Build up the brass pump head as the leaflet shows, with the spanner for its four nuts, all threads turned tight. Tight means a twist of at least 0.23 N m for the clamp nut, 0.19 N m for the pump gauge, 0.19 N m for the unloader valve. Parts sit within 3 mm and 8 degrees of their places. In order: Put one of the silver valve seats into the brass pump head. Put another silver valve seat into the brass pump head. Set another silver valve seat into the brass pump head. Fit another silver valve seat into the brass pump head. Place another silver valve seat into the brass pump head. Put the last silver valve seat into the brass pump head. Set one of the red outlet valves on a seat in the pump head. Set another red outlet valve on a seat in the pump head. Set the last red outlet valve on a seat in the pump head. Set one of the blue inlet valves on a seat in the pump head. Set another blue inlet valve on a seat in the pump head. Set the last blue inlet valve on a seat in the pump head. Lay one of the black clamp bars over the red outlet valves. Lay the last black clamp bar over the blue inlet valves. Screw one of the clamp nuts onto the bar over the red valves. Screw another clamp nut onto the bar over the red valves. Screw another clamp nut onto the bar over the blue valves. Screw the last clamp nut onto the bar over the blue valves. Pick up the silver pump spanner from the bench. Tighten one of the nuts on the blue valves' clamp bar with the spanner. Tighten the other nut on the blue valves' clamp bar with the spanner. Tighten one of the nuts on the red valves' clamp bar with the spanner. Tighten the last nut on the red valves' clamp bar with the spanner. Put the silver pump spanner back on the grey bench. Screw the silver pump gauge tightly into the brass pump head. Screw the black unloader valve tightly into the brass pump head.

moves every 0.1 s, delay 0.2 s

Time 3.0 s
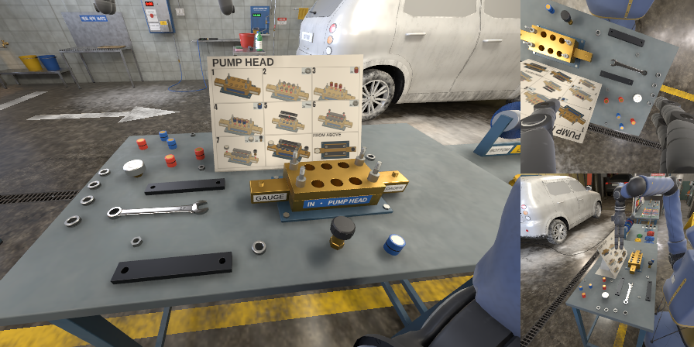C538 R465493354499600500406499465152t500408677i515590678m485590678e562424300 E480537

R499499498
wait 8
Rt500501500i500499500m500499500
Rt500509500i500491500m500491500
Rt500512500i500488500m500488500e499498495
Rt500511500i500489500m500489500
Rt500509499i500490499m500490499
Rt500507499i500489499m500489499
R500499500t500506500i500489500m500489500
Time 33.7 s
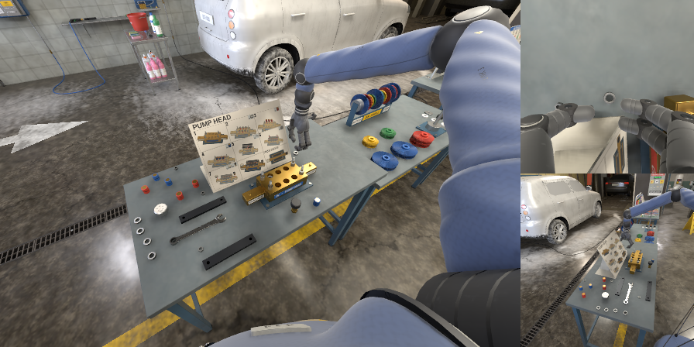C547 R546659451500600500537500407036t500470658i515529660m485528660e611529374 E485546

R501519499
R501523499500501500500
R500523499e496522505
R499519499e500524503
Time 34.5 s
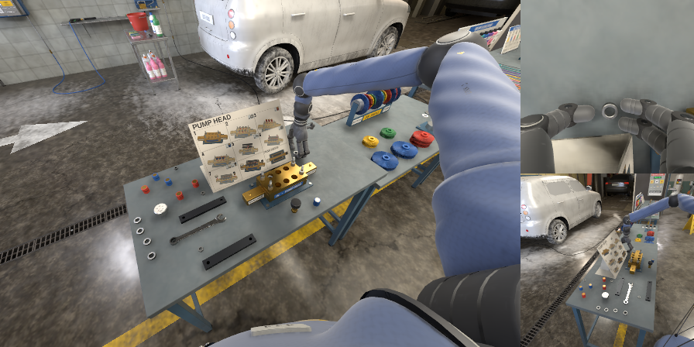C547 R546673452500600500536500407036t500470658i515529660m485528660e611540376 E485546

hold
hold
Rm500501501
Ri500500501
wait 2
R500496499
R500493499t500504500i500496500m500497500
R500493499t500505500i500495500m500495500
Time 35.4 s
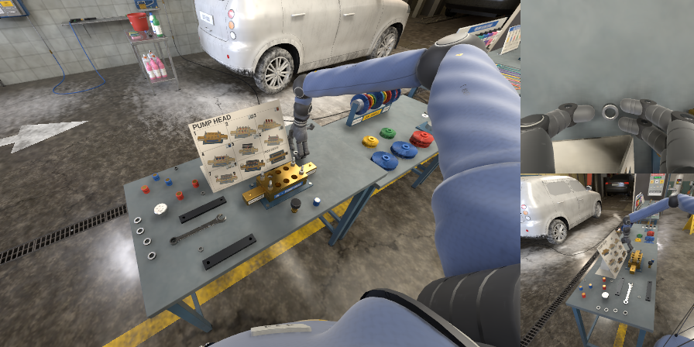C547 R546673452500600500536500407036t500470658i515528660m485528660e611541376 E485546

Ri500495500m500495500
Rt500503500i500495500m500495500
Rt500502500i500495500m500495500
Rt500502500i500495500m500495500
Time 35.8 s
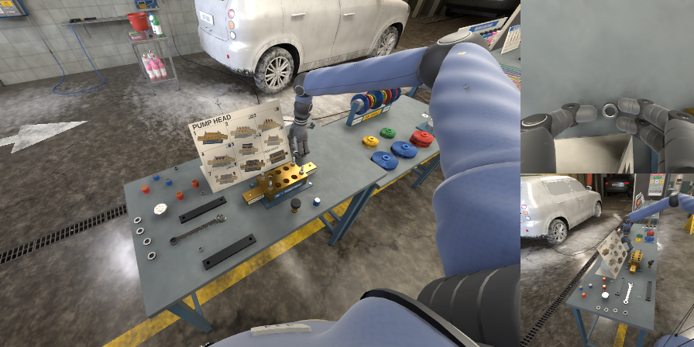C547 R547672452500600500536500407028t500474658i515524660m485525660e611540376 E485546

Rt500503500i500495500m500495500
Rt500504500i500495500m500495500
Rt500504500i500495500m500495500
Rt500504500i500495500m500495500
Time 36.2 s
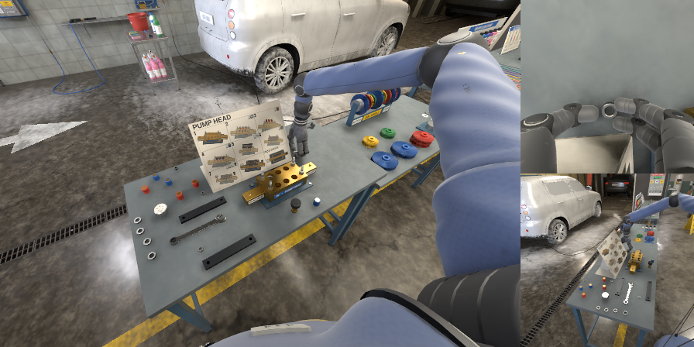C547 R547672452500600500536500407020t500476658i515519660m485519660e611540376 E485546

Rt500501500i500498500m500498500
Rt500503498i500497498m500497498
Rt500506496i500495496m500495496
Rt500509494i500492495m500492495
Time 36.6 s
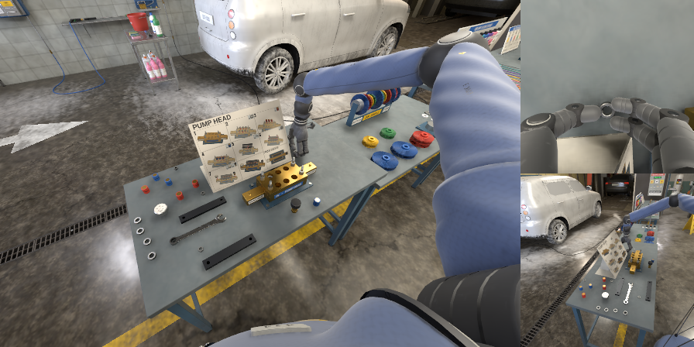C547 R547671452500600500536500407014t500479659i515515661m485516661e611540376 E485546

Rm500493496
hold
hold
R499493498
R499488498
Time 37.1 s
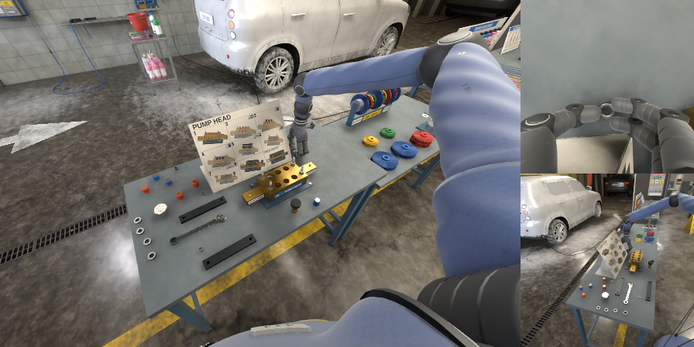C547 R547672452500600500536500407014t500479659i515515660m485515660e611540376 E485546

R499484499
R500484499
R499483499
R499480499
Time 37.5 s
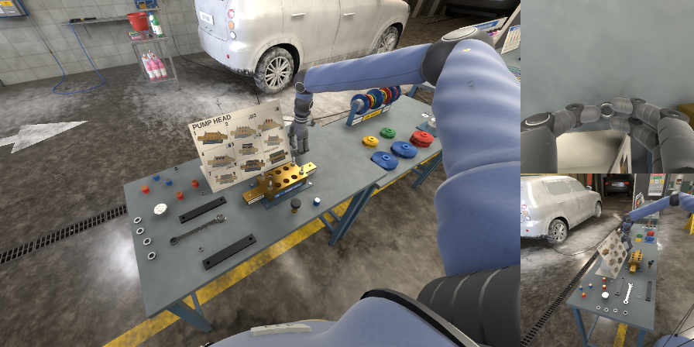C547 R547667452500600500536500407014t500479659i515515660m485515660e612538375 E485546

R499471498
R498462497
R495452492500499500500e502476495
R492447486499498499500
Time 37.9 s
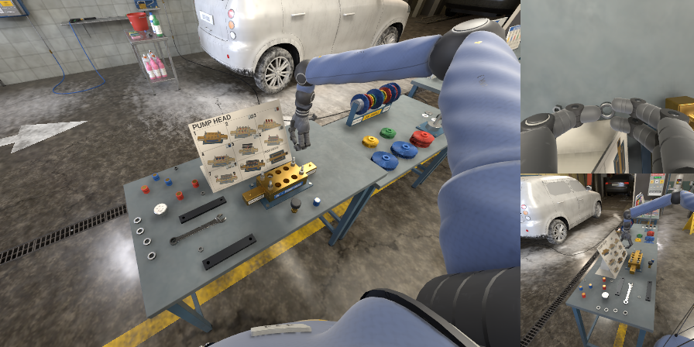C547 R546658451500600500536500407014t500479659i515515660m485515660e613534374 E485546

R487448478499497499500
R483456470499497500500
R479469461500496500500e507483492
R475479454500495500500e501477493
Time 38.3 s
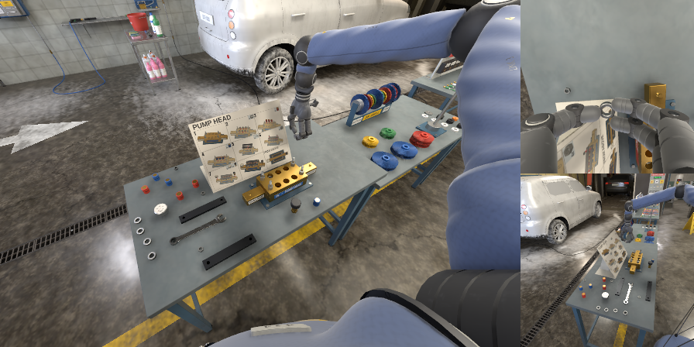C547 R543638445500600500539500408014t500479659i515515660m485515660e616523371 E485546

R472492449499495499500e499481495
R470500448499495500500e497492499
R471510448498495500500e498503502
R473516451499495500500e498508504
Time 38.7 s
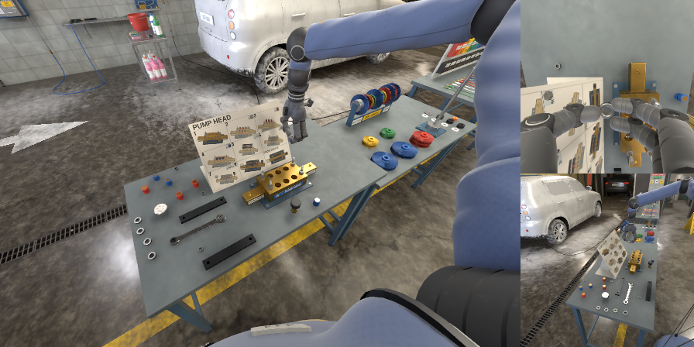C547 R532632427501600501544501410014t500479659i515515660m485515660e618514367 E485546

R477524457499496500500e495513507
R481530465499497501500e494517508
R487534476499498501500e493521509
R492535485499498501500
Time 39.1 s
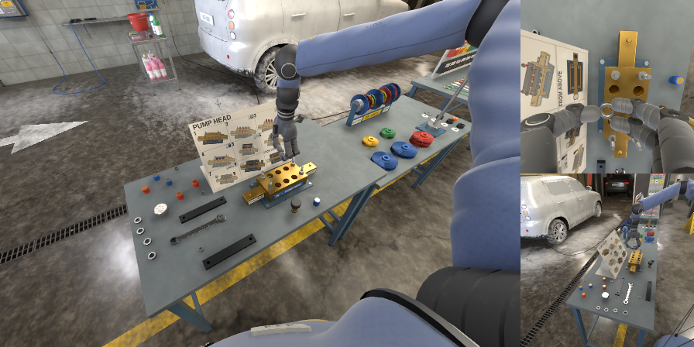C547 R522640408501600501550500413014t500479659i515515660m485515660e616516369 E485546

R496528493e501525506
R499519497e501521504
R500508499e501513502
hold
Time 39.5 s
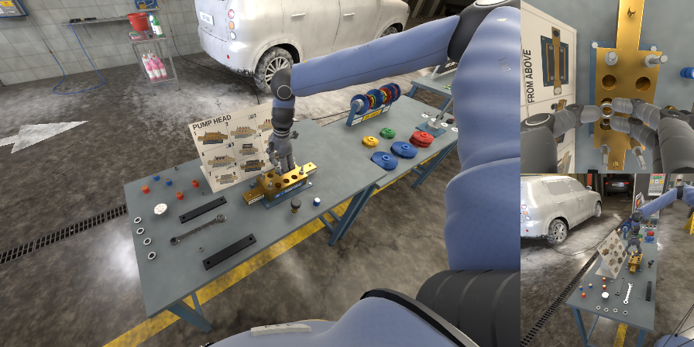C547 R520653403500600500552500415014t500479659i515515660m485515660e614524372 E485546

hold
hold
hold
hold
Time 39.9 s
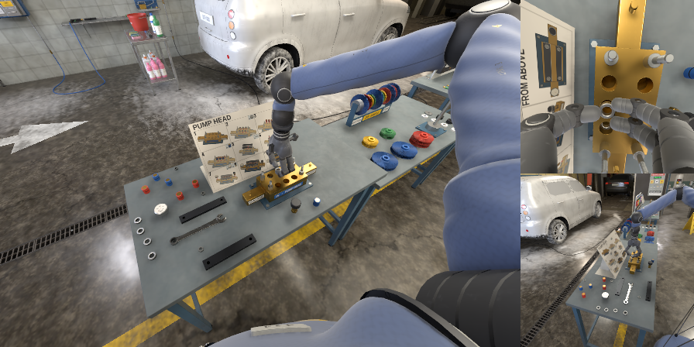C547 R520655403500600500552500415014t500479659i515515660m485515660e614527373 E485546

hold
R499498498
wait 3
R499501499
R500502498
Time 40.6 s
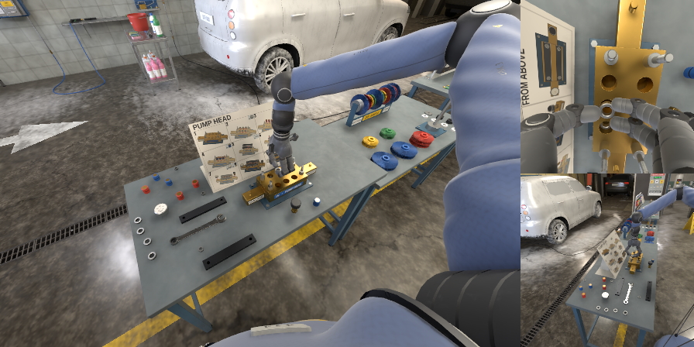C547 R520655403500600500552500415014t500479659i515515660m485515660e615527372 E485546

R500502498
R500501498
R499501499
R499501499
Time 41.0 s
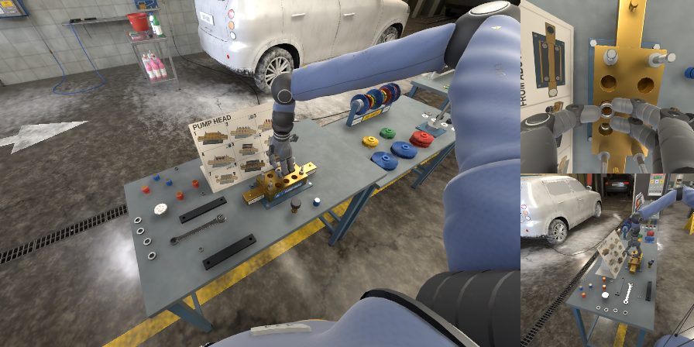C547 R520656403500600500552500415014t500479659i515515660m485515660e615527372 E485546

hold
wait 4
R499500499
R499501499
hold
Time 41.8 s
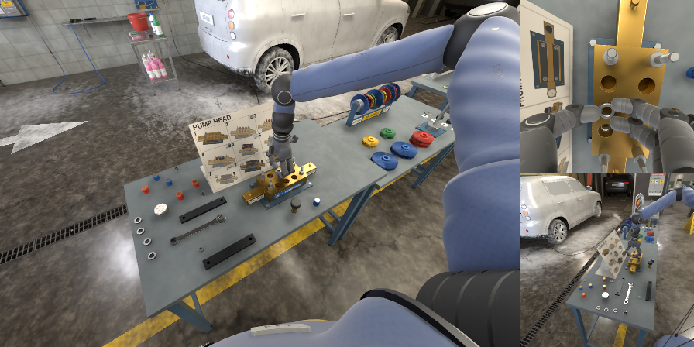C547 R520657403500600500552500415014t500479659i515515660m485515660e614528373 E485546

Rt500507496i500494497m500495498
Rt500502499i500498499m500498499
Rt500499500i500501500m500501500
Rt500498500i500502500m500502500
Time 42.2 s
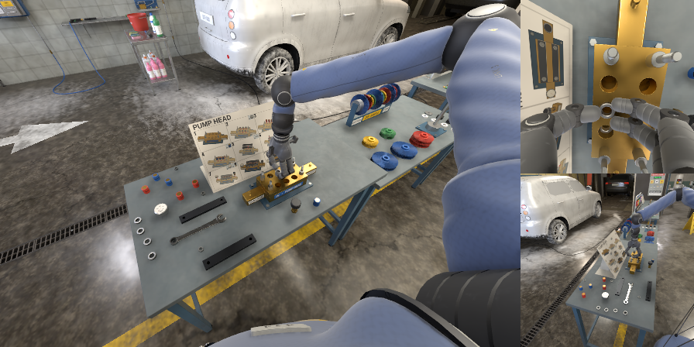C547 R520657403500600500552500415014t500479659i515515660m485515660e614528373 E485546

Rt500496500i500504500m500504500
Rt500496500i500507500m500507500
Rt500498500
hold
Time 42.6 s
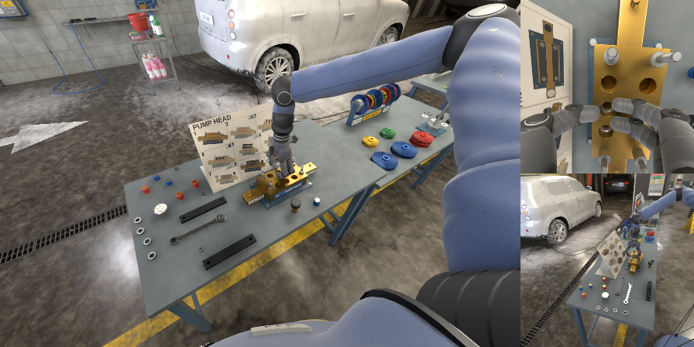C547 R520657403500600500552500415017t500477659i515517660m485517660e614528373 E485546

Rt500501500m500501500
hold
hold
hold
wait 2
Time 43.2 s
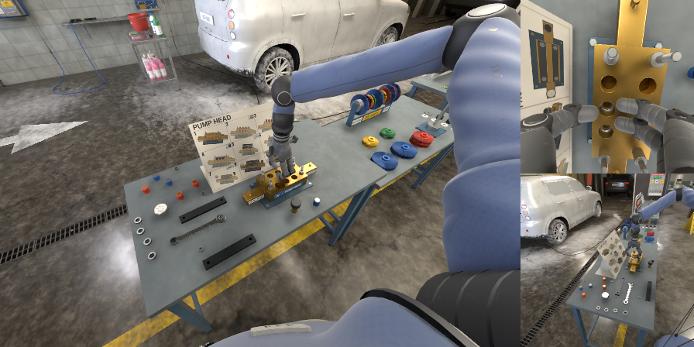C547 R520657403500600500552500415024t500476659i515523660m485522660e614528373 E485546

R499491498
R499483498
R495475495501501499500
R489472491500502499500
R477473483500504500500e485487503
R466478476500506500500t500496500i500504500m500504500e478488507
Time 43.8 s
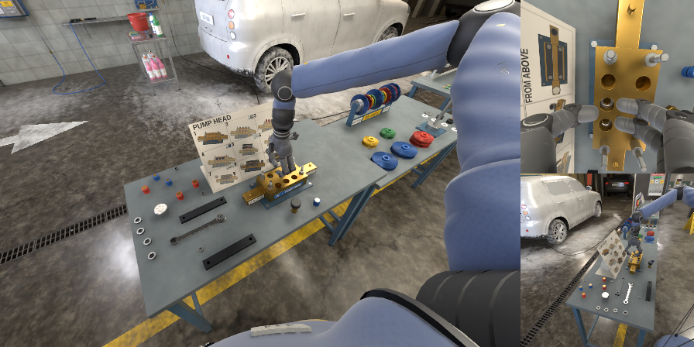C547 R519652402500600500551500414024t500476659i515523660m485522660e615526372 E485546

R459485470500507500500t500494500i500506500m500506500e470491510
R455490467500507500500
R453495465500508500500
R453497465499508500500
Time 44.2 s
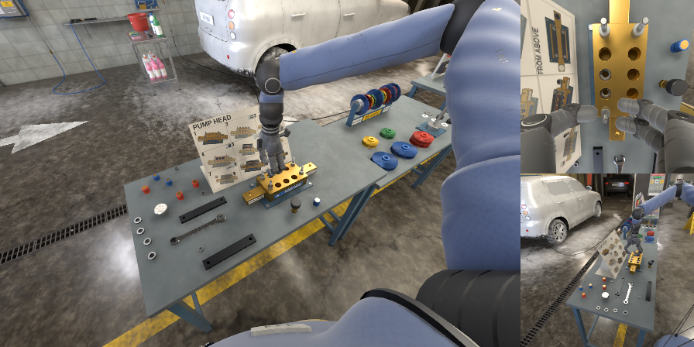C547 R507643394500600501545500411030t500473659i515526660m485525660e606520375 E485546

R452500466499508500500e456503514
R452503465499508500500e454504513
R452504465500508501500e451501510
R453505465500508501500e447489505
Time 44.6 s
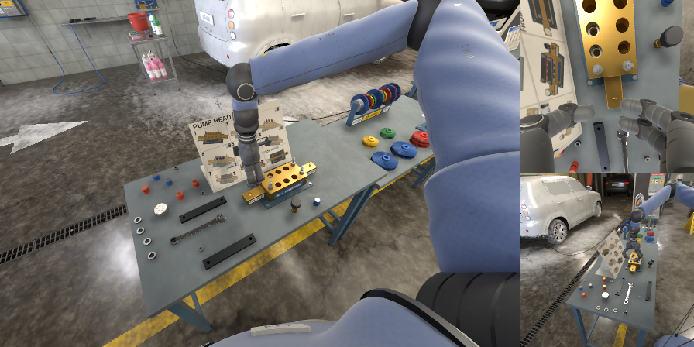C547 R488642380501600500534500406036t500470659i515529660m485528660e588519380 E485546

R454505465500508500500e444488503
R453506465500508500500e447500504
R453507466500508501500e450510504
R454507466500508501500e449512502
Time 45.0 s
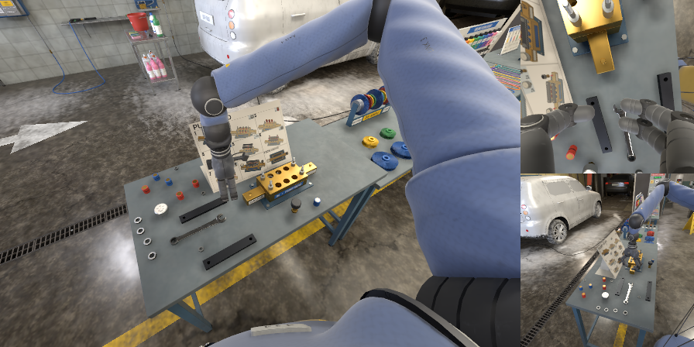C547 R468644366501600500523500403036t500470659i515529660m485528660e565515383 E485546

R454507466499508501500e450512500
R453508465499507500500
R453507465500507500500
R453508465500508501500
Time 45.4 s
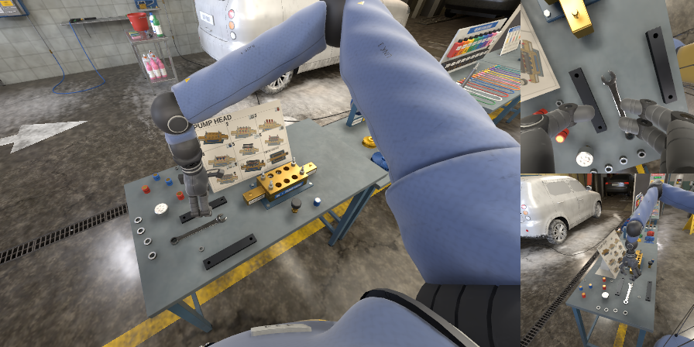C547 R450648352501600500511500401036t500470659i515529660m485528660e542519384 E485546

R454509466500508501500e449515491
R454509467500508501500e448513488
R454509466500508500500
R455510466500508500500
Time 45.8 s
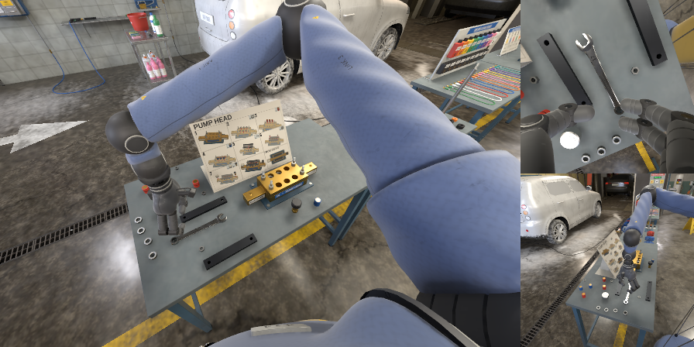C547 R430651338501600500500500400036t500470659i515529660m485528660e520525381 E485546

R460510470501507501500
R466509475501505501500
R476508482500504501500
R484507488
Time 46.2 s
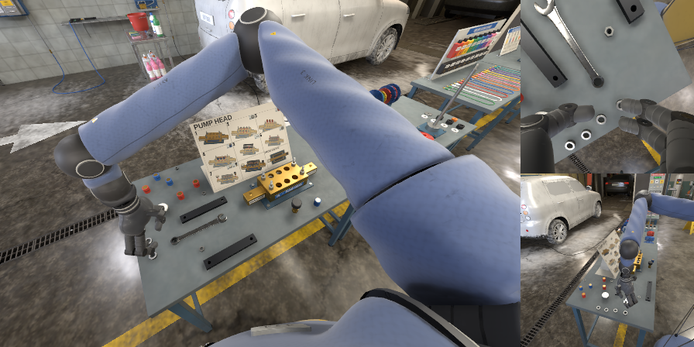C547 R413656325501600500489500401036t500470659i515529660m485528660e499531375 E485546

R493504494500501501500
R498501497
hold
hold
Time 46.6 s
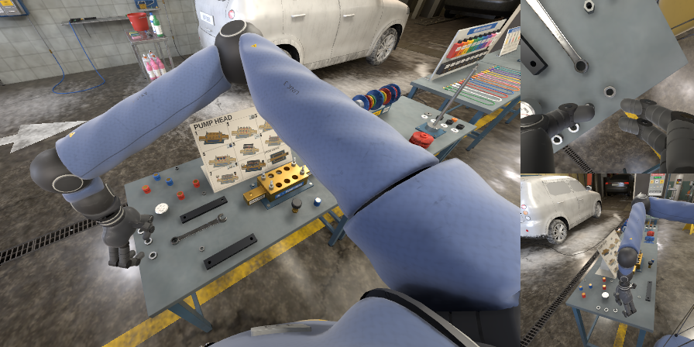C547 R405659320501600500485500401036t500470659i515529660m485528660e491535371 E485546

hold
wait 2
R501500499
hold
hold
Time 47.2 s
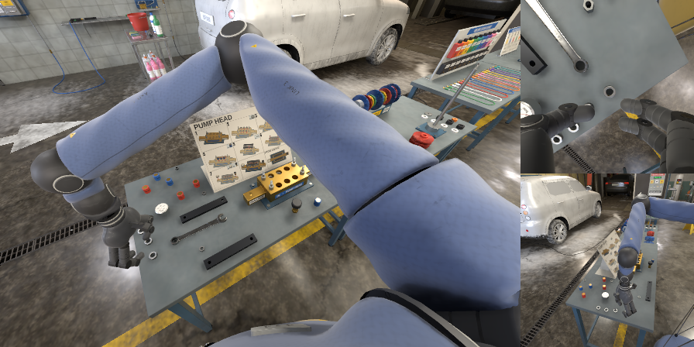C547 R405659320500600500485500401036t500470659i515529660m485528660e491535371 E485546

hold
R504506499
R508513498e504506503
R511519498
R510520498
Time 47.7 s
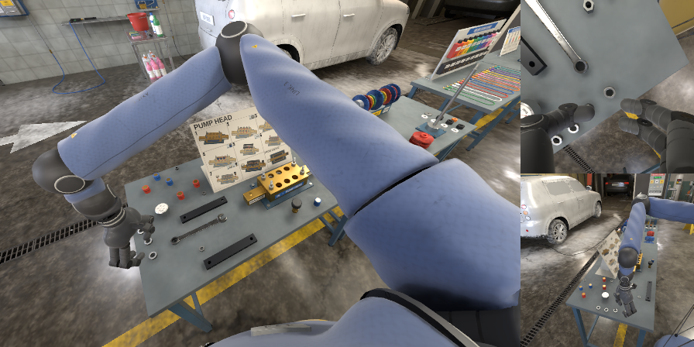C547 R406660320500600500485500401036t500470659i515529660m485528660e491535372 E485546

R507521498
R502520499
R500515499
R500510499
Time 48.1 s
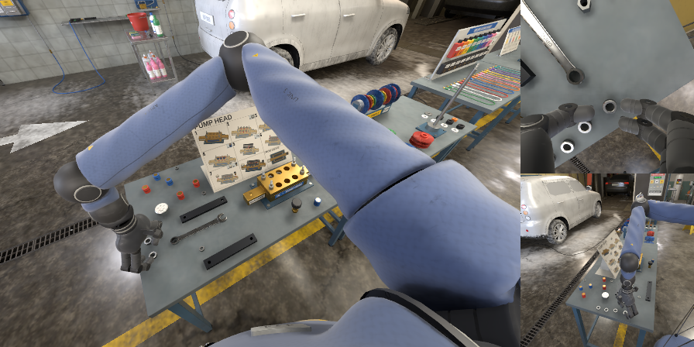C547 R410669319500600500485500401036t500470659i515529660m485528660e492540373 E485546

hold
R500501499
hold
hold
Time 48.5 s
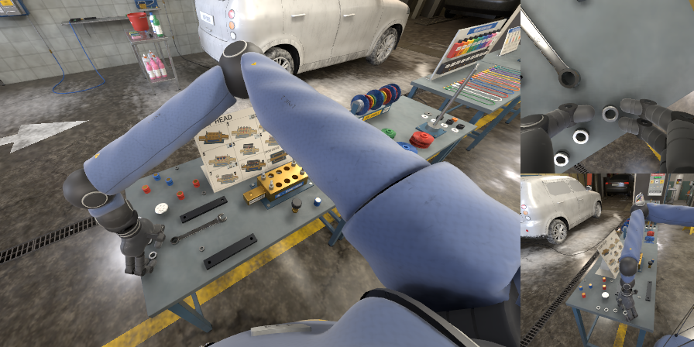C547 R410674319500600500485500401036t500470658i515528660m485528660e492544373 E485546

hold
R500502499
R500503499
Rm500501501
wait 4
R499498499t500501501
R498495499t500505501i500497501m500497501
R498495499i500495500m500495500
Rt500505500i500495500
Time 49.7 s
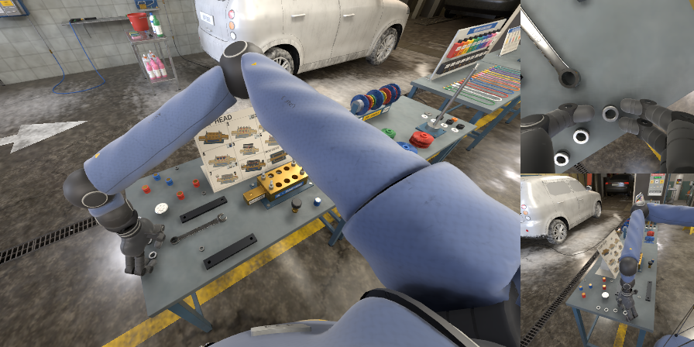C547 R409673319500600500485500401036t500470659i515529660m485529660e492544373 E485546

R500498498i500495500m500495500
Rt500502500i500495500m500495500
Rt500502500i500495500m500495500
Rt500503500i500495500m500495500
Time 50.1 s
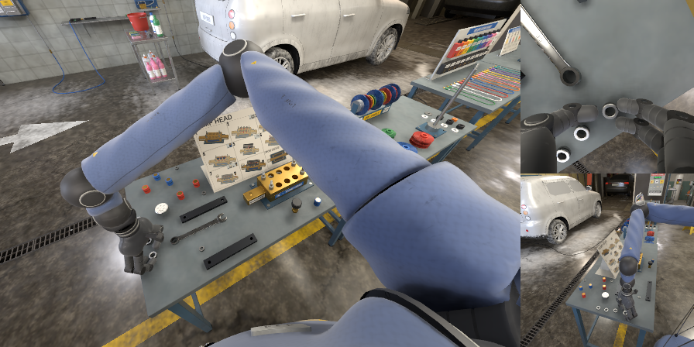C547 R409672319500600500485500401025t500475659i515523660m485523660e491543373 E485546

Rt500504500i500495500m500495500
Rt500504500i500495500m500495500
Rt500504500i500495500m500495500
Rt500500499i500499500m500499500
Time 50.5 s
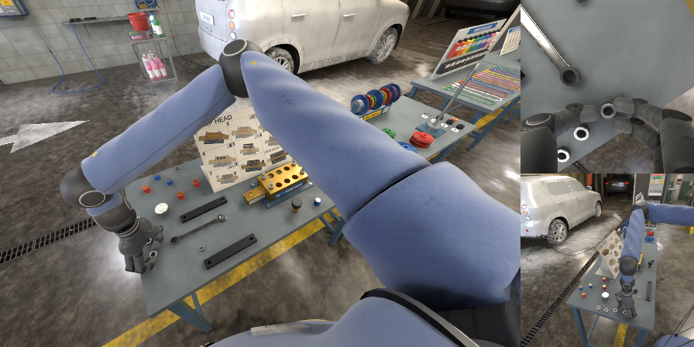C547 R409672319500600500485500401016t500479659i515517660m485517660e491543373 E485546

Rt500503497i500497498m500497498
Rt500507495i500495496m500495496
Rt500509495i500493496m500493496
hold
Rt500510495i500491496m500491496
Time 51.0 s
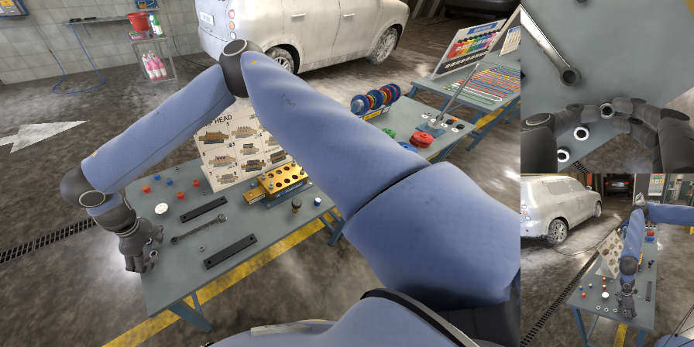C547 R409672319500600500485500401014t500479658i515516660m485516660e491543373 E485546

hold
hold
R500494499
R500489499
R500486499
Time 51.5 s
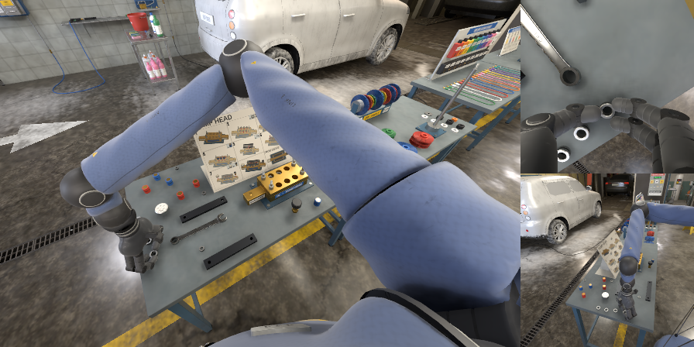C547 R409672319500600500485500401014t500480658i515516660m485516661e491543373 E485546

R500486500
R500484500
R501481501
R508478506e513481504
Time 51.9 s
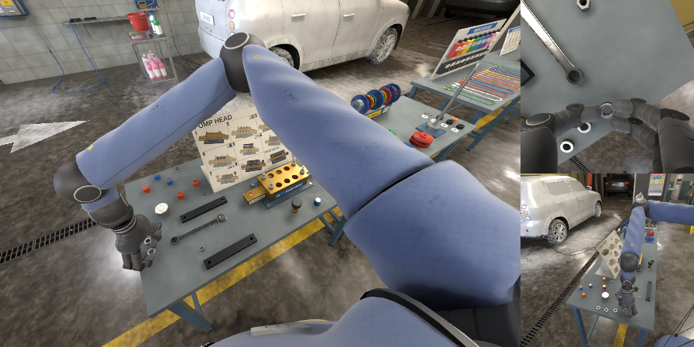C547 R409667319500600500485500401014t500480659i515516660m485516661e492540373 E485546

R518476512500498499500e521479507
R529475521500496500500e535480512
R538477527500495500500e548482517
R544480532500495500500e553483516
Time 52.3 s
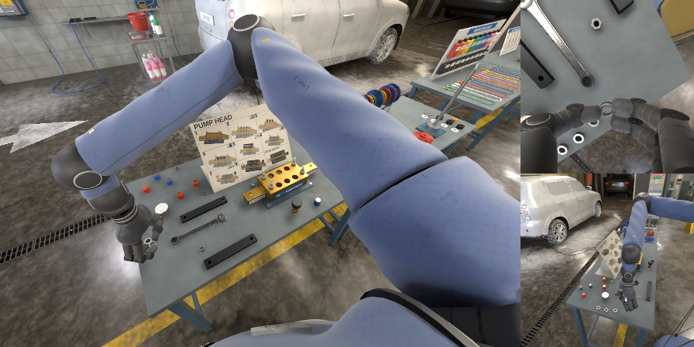C547 R414658323500600500487500401014t500480659i515516660m485516661e497533374 E485546

R546483533500494499500e556484515
R546486533500494499500e557486513
R546487533500494499500e558488511
R546488533500494499500e558489508
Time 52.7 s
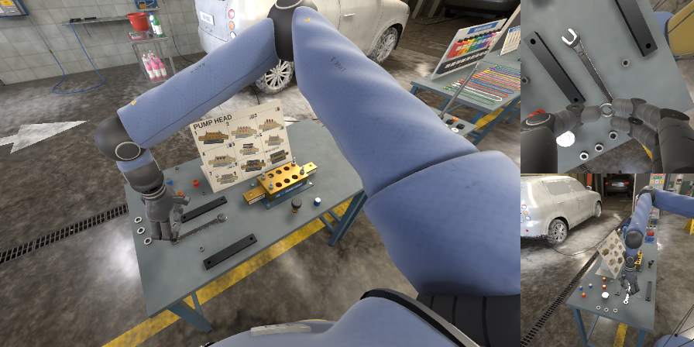C547 R432650336500600500495500400014t500480659i515516660m485516661e518525381 E485546

R546489533500494499500e557489505
R546490533500495499500e558491503
R546490534500495499500e558492501
R546491534500494499500e559493499
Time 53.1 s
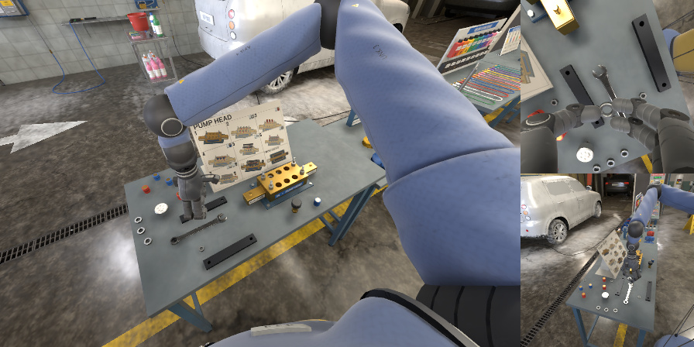C547 R451646350500600500503500400014t500480659i515516660m485516661e542520384 E485546

R546492534500494499500e556493496
R546493533501494499500t500509496i500491495m500491495e555495494
R546492534501494500500e554495491
R546493533500494500500
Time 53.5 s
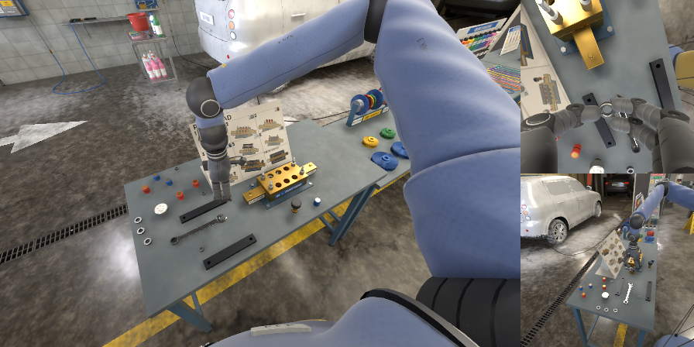C547 R471643365500600499511499401014t500480659i515516660m485516661e566516383 E485546

R546494534500495499500
R546495534501495499500
R546496534501494499500e545501487
R547498534501494499500e543501486
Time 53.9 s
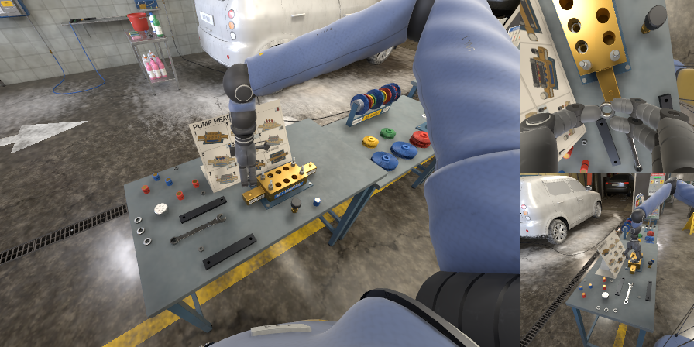C547 R490640380500600499520500402014t500479659i515515660m485515660e588515379 E485546

R546499534500494499500e540502486
R544502532500495499500e536505487
R541505529501495500500e530507488
R538510527501495500500e526510490
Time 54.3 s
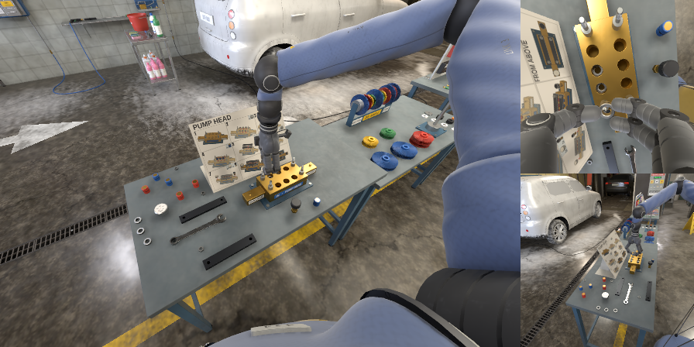C547 R510640394500600499528499404014t500479659i515515660m485515660e606515373 E485546

R534514525501496499500e521511493
R527520519501497499500e513514497
R518523513e508516500
R509522506501499500500e503515502
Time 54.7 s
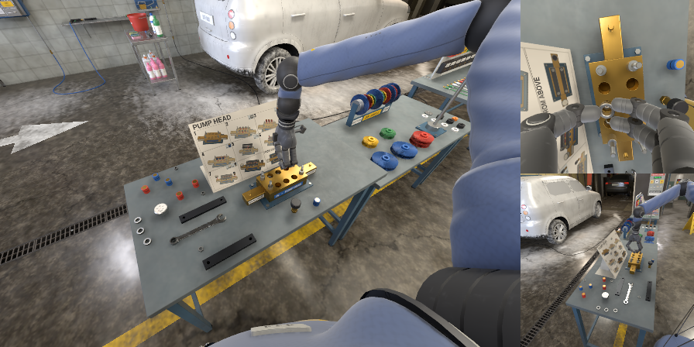C547 R525646406500600499534500406014t500479659i515515660m485515660e617518369 E485546

R502516502501499500500
R499508498
R499502498
hold
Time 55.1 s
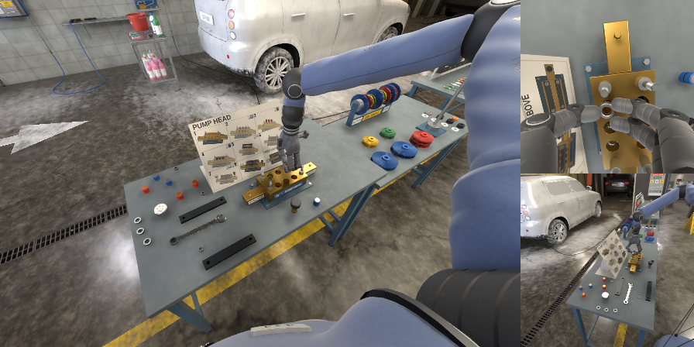C547 R529654409500600500536500407014t500479659i515515660m485515660e619523369 E485546

hold
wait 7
R498498498
hold
hold
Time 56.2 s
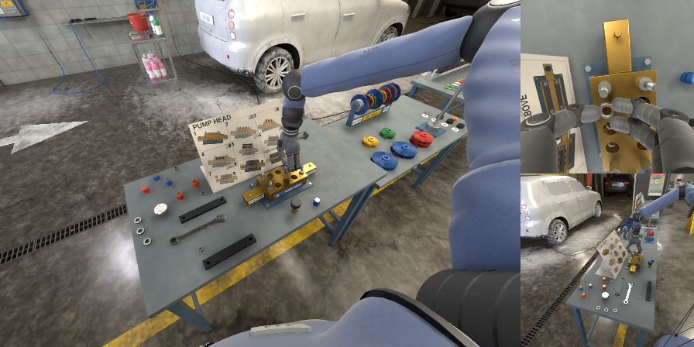C547 R529655409500600500536500407014t500479659i515515660m485515660e619524369 E485546

hold
R499500498
R499501498
R499502498
R499501499
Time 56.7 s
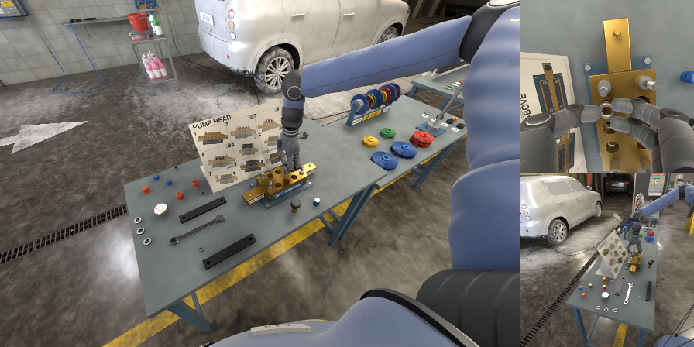C547 R529655408500600500536500407014t500479659i515515660m485515660e619524369 E485546

R499501499
hold
R500500498
hold
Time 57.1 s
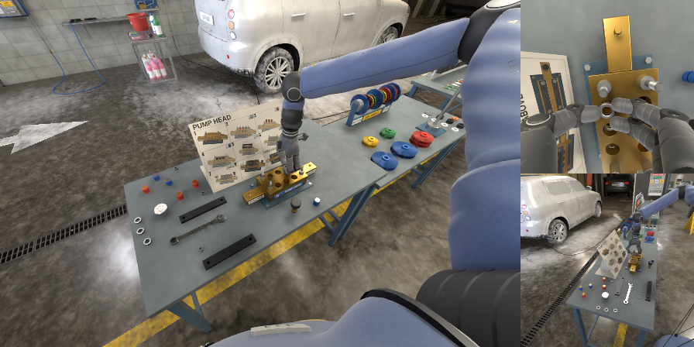C547 R528656408500600500536500407014t500479659i515515660m485515660e619524370 E485546

R499499499
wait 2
R499500499
R499501499
R499501499
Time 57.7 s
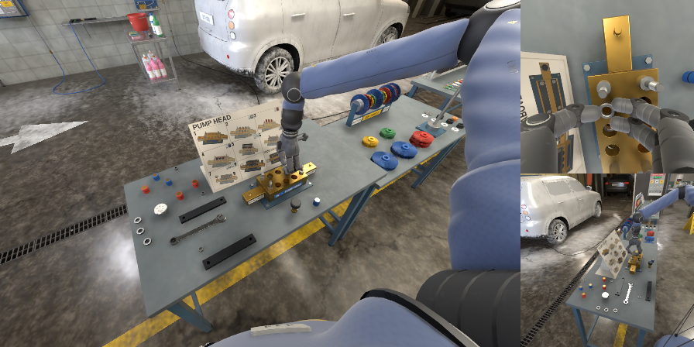C547 R529656408500600500536500407014t500479659i515515660m485515660e619525370 E485546

Rt500507497i500494497m500494497
R499499499t500503499i500498499m500498499
Rt500499500i500501500m500501500
Rt500497500i500502500m500502500
